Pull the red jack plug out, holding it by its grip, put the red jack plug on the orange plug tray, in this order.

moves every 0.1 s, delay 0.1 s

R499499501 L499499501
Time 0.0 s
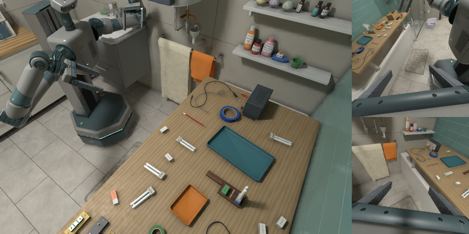C550 R403662449571565527535501406128e301679408 L423665605500568426402516514128e422689702

B500497498
B499488494
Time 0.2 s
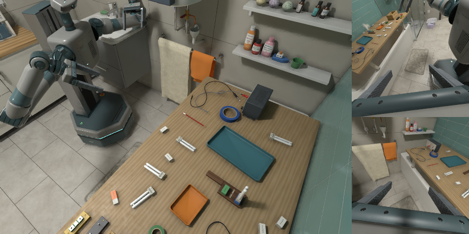C550 R403662449571565527535501406128e301679407 L423665604500567426402516514128e422689702

B498476488
B498464482
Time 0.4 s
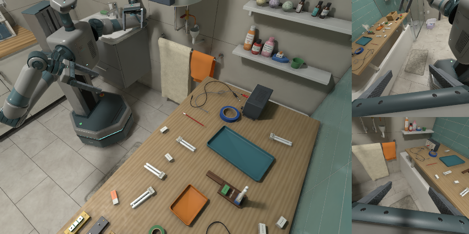C550 R399661444571566525533500406128e296679403 L422665599499567426403516516128e423689696

B497454477
B496446473
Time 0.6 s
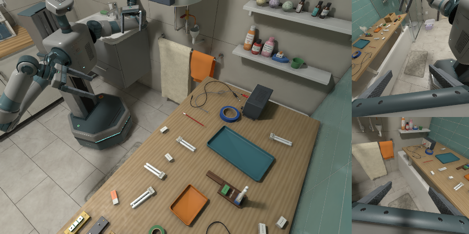C550 R392662431572565523530501405128e288679394 L420665585496567426403516519128e424689682

B496441470
B495437468
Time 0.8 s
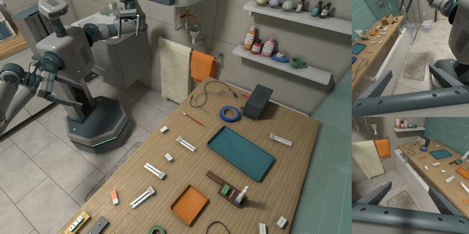C550 R381662415573565520526501403128e276679383 L416665568493567427404516524128e425689665

B494436467
B495437467
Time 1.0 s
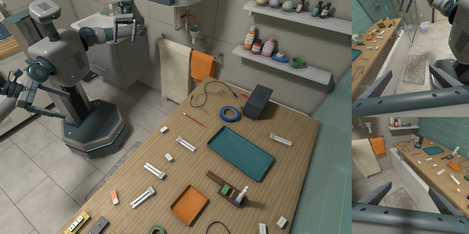C550 R368662398574565516521501402128e261679372 L411665549489568427405516528128e424689646

B496440469
B496445472
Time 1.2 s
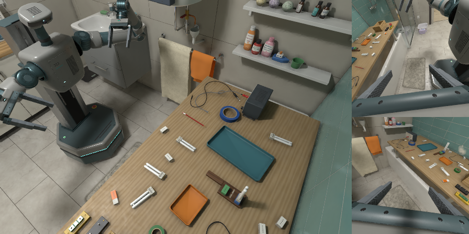C550 R355662382575565513516501401128e248679362 L405665531486568428407516533128e424689627

L500500502 B496453476
B497463480
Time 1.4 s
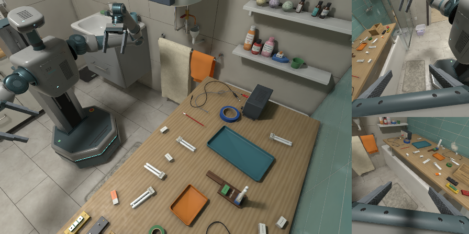C550 R344662370575565510512501401128e236679354 L400665517483568429408516537128e422689613

R500498503 B498473486
B499485492
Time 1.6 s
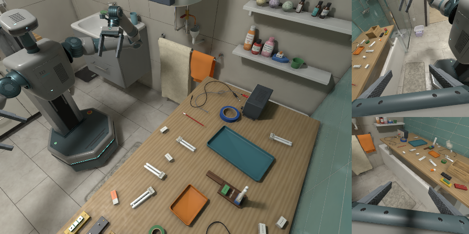C550 R337662364576565508510501401128e229679350 L396665509482568429409516539128e421689605

B502496498
B508501500
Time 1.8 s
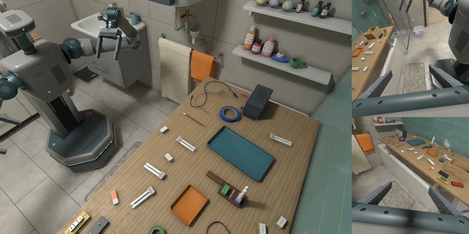C550 R336662362576565508510501400128e228679349 L396665508481568429409516539128e421689603

B516501500
B525500499
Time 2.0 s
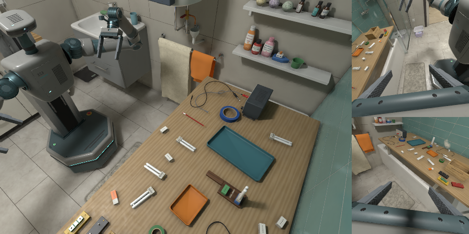C550 R339661362576565507509500400128e230679348 L399665507481567429409516539128e424689601

B534499499
B542499499
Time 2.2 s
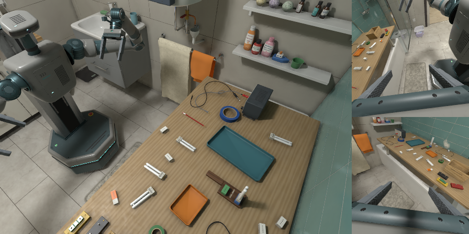C550 R345662358576565507509501400128e236679344 L405665503481568429409516539128e430689597

B549499499
B554500498
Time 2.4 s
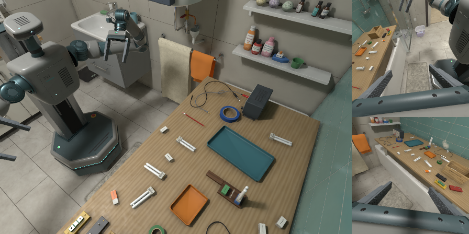C550 R354662352576565507509501400128e245679339 L414665497481568429409516539128e439689592

B559500498
B563500498
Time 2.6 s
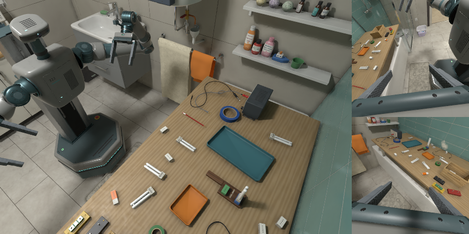C550 R365662346576565507509501400128e256679333 L426665491481568429410516540128e451689585

B565499499
B566499498
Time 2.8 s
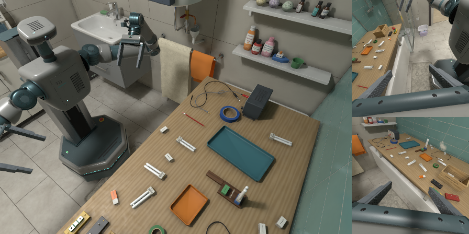C550 R377662339576565507508501400128e268679326 L438665483480568429410516540128e463689578

B565500498
B564500498
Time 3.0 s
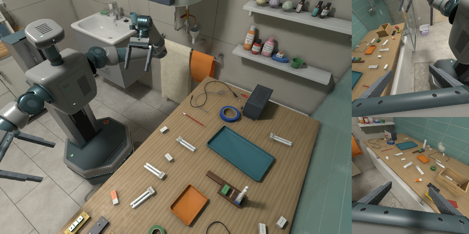C550 R389662331576565507508501400128e280679319 L451665475480568429410516540128e476689570

B561499498
B557499498
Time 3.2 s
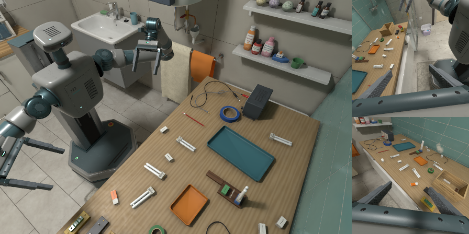C550 R400662324576565506508501400128e291679312 L462665469480568429410516540128e488689563

B552500499
B546500499
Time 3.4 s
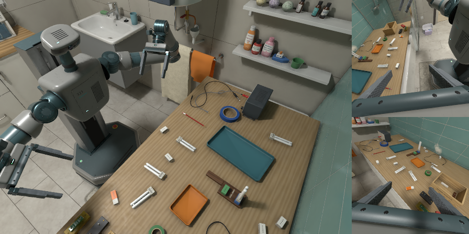C550 R410662318576565506508501400128e301679307 L472665462480568429410516541128e498689557

B538500499
B530500499
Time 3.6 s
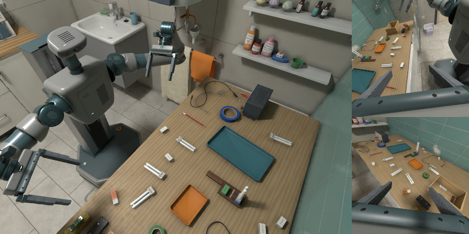C550 R418662314575565506508501400128e308679302 L480665458480568429410515541128e506689552

B522500499
B513500500
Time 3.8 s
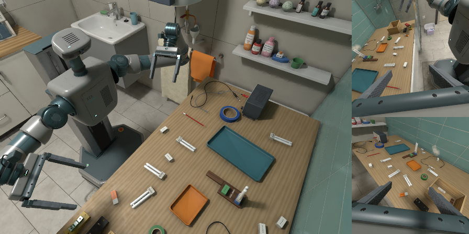C550 R422662311576565506507501400128e313679300 L484665455480568429410516541128e511689549

hold
hold
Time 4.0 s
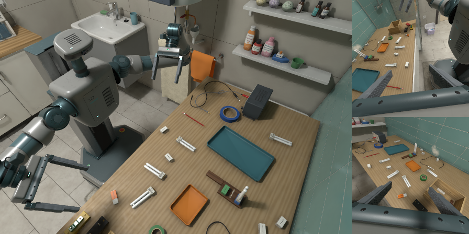C550 R423662311576565506508501400128e314679299 L486665454480568429410516541128e512689549

hold
hold
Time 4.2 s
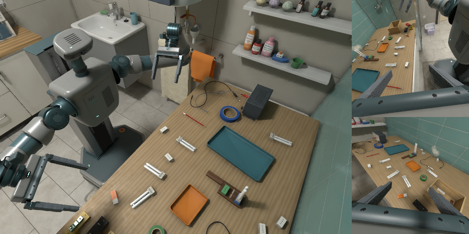C550 R422662311576565506507501400128e314679299 L485665455480568429410516541128e511689549

hold
hold
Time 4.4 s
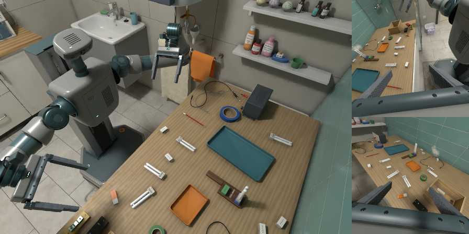C550 R423662311576565506507501400128e314679299 L485665455480568429410516541128e512689549

hold
L509500503500497500460
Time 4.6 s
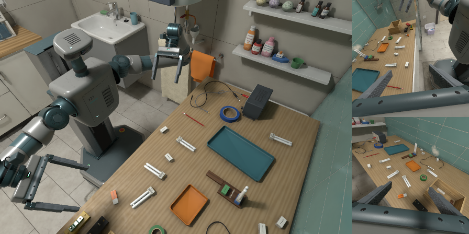C550 R423662311576565506507501400128e314679299 L485665455480568429410516541128e512689549

L521502505500493501460
L538504508500488502460
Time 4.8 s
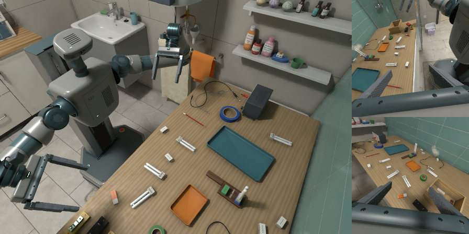C550 R423662311576565506507501400128e314679299 L488665455482568429409515538128e511689550

L552506512500484502500
L566508515501480502500
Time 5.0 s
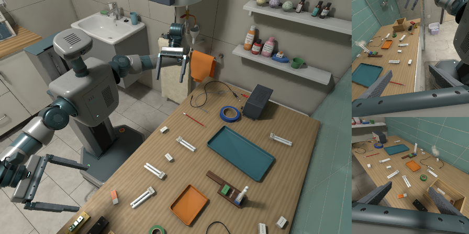C550 R423662311576565506507501400128e314679299 L496666456486567427406514531128e509690553

L576509517501476502500
L582510518501474503460
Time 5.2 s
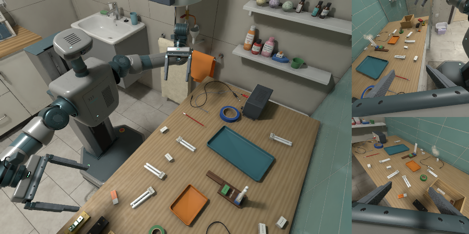C550 R423662311576565506507501400128e314679299 L508667459494567426403512519088e507691557

L584510519501473503460
L585510520501473503476
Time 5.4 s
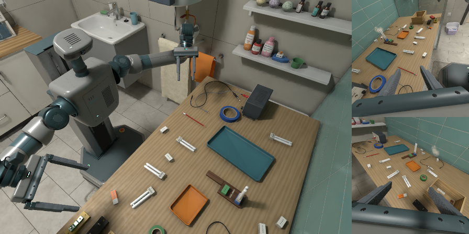C550 R423662311576565506507501400128e314679299 L522669461503568427401509505048e505691559

L585510520501473502500
L585510520501473502500
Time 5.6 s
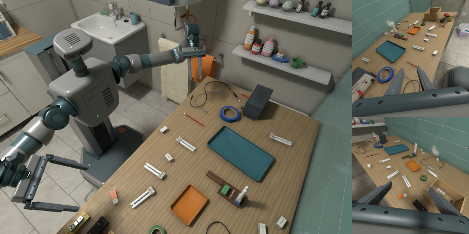C550 R423662311576565506507501400128e314679299 L536671464512568428401507490044e504691560

L585510521501473502500
L584511521501473503500
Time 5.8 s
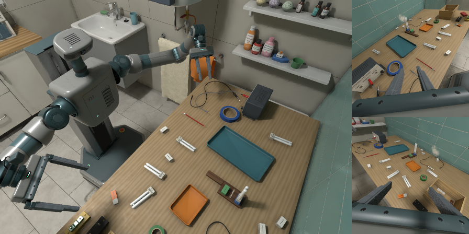C550 R423662311576565506507501400128e314679299 L550673467521569431403506476044e505691560

L583512520501472503500
L582514519501472502500
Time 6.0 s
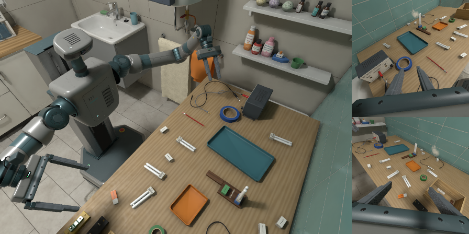C550 R423662311576565506507501400128e314679299 L564675471530570435408503461044e506690558

L580517517502472502500
L577522515502472502500
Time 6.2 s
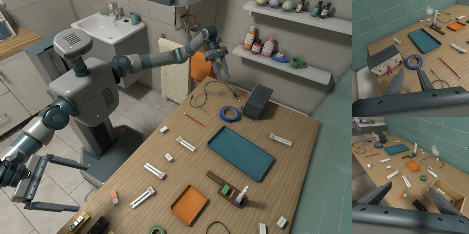C550 R423662311576565506507501400128e314679299 L577678473538571441415502448044e508690555

L572527511501472502500
L563533507501473502500e512510473
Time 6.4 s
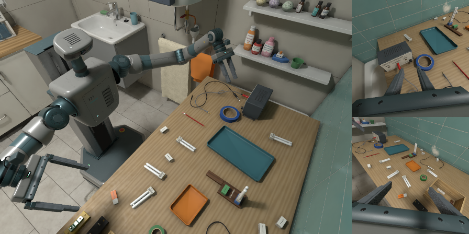C550 R423662311576565506507501400128e314679299 L589682475545573448424501435044e511690550

L551536503501476502500
L535532499501481501500
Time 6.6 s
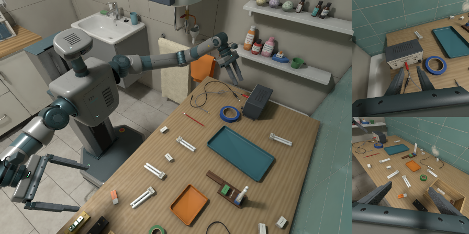C550 R423662311576565506507501400128e314679299 L599688476550574455434500425044e512692546

L522525497501486500500
L511515497
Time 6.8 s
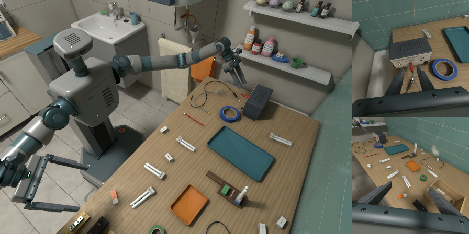C550 R423662311576565506507501400128e314679299 L603693475554575460441500420044e513694544

hold
hold
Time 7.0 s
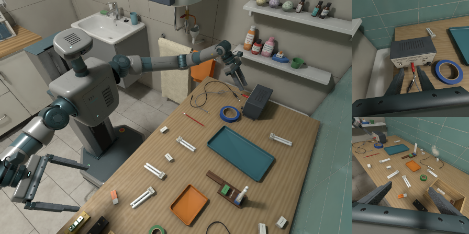C550 R423662311576565506507501400128e314679299 L605695475555574462443500418044e513694543

hold
L499499500
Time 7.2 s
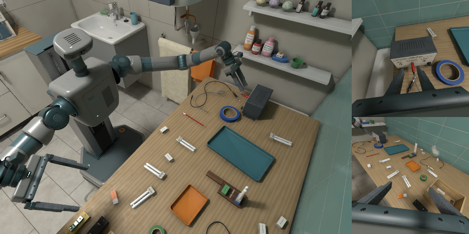C550 R423662311576565506507501400128e314679299 L605695475555574462443500418044e513694543

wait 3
L498498501
hold
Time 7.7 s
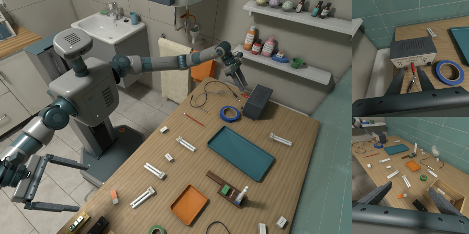C550 R423662311576565506507501400128e314679299 L605695475555574462443500418044e513695543

hold
hold
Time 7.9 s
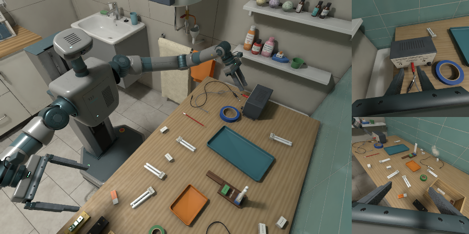C550 R423662311576565506507501400128e314679299 L604695475555574462443500418044e513694543

hold
L502504497
L504510493
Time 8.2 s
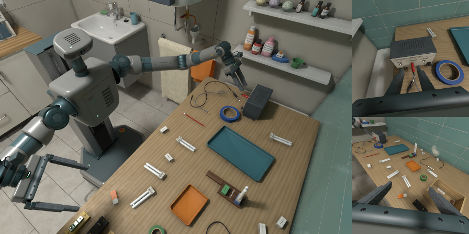C550 R423662311576565506507501400128e314679299 L605695475555574462443500418044e513695543

L507518489
L509522487
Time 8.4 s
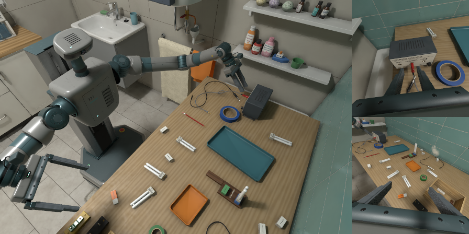C550 R423662311576565506507501400128e314679299 L606698473555574462443500418044e513696542

L511523487499500500500
L512521488
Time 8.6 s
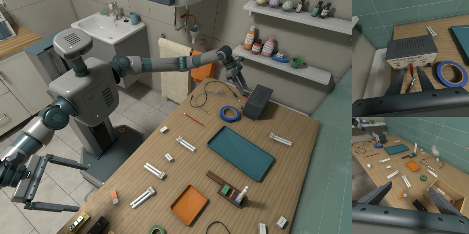C550 R423662311576565506507501400128e314679299 L608702471555574462443500418044e514697540

L511518490
L509514493500500500500
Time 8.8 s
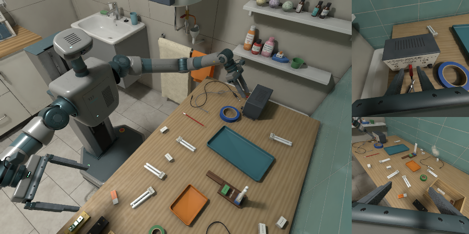C550 R423662311576565506507501400128e314679299 L610705469555574462443500418044e514699538

L506508496
hold
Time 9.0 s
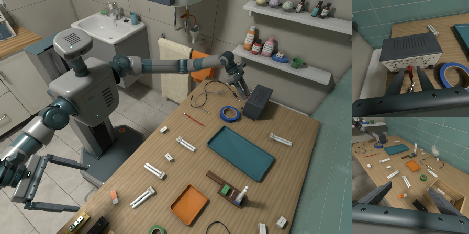C550 R423662311576565506507501400128e314679299 L611707468555574462443500418044e514699537

hold
hold
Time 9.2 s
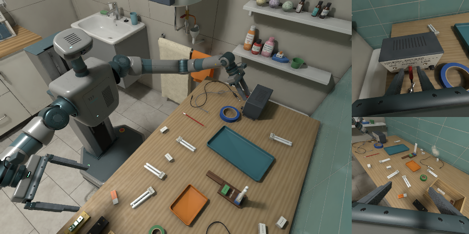C550 R423662311576565506507501400128e314679299 L611708468555574462443500418044e514699537

hold
L499499500500500500460
L499499500500500500460
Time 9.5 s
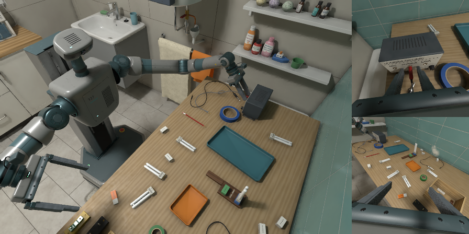C550 R423662311576565506507501400128e314679299 L611708468555574462443500418027e514699537

L499499501500500500474
hold
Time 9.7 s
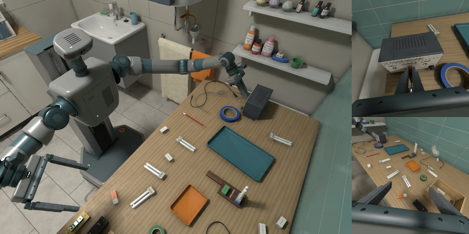C550 R423662311576565506507501400128e314679299 L611708467555574462443500418012e514699537

L498499502
L495499504
L491499507
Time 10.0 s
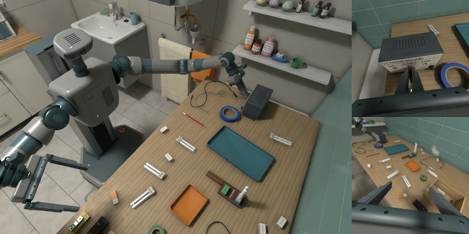C550 R423662311576565506507501400128e314679299 L611708467555574462443500418012e514700537

L487498509
L482498512
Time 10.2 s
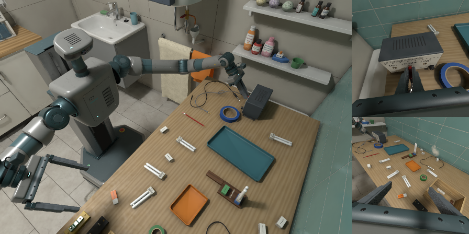C550 R423662310575565506507501400128e314679299 L611708468556573461443500418012e514700538

L475498517
L471498520
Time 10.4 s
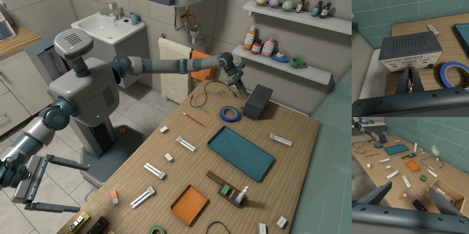C550 R423662311576565506507501400128e314680299 L608708470555574461443500418012e512700542

L471498520
L473493515499500500500
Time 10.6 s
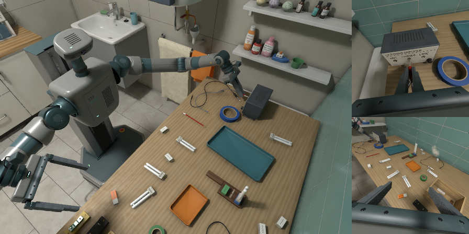C550 R422662311576565506508501400128e314680299 L603707474555574462443500418012e510701547

L472485508499500499500
L474469498498499498500
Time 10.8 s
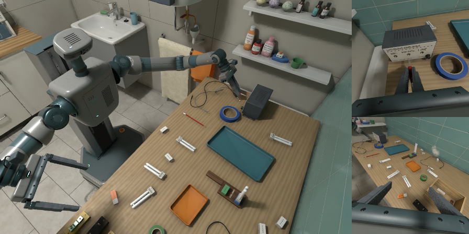C550 R423662311576565506508501400128e314679299 L598706476556573462443500418012e508700551

L477453486498499497500e508490491
L482442476498498496500e515487479
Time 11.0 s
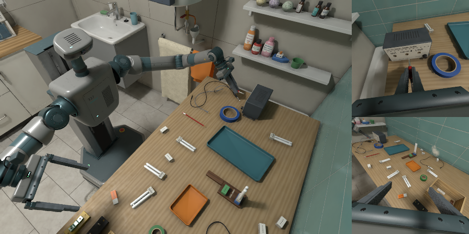C550 R423662311576565506507501400128e314679299 L594699474557572461444500417012e508699551

L485437471497498495500
L487434470497497495500
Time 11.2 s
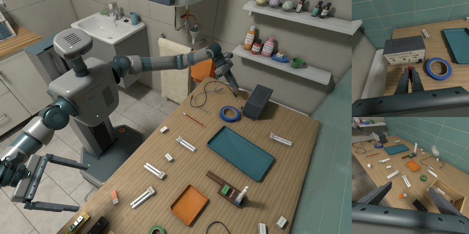C550 R423662311576565506507501400128e313679299 L592689469560570461445500417012e511696547

L487433470497498494500
L487433471497498494500
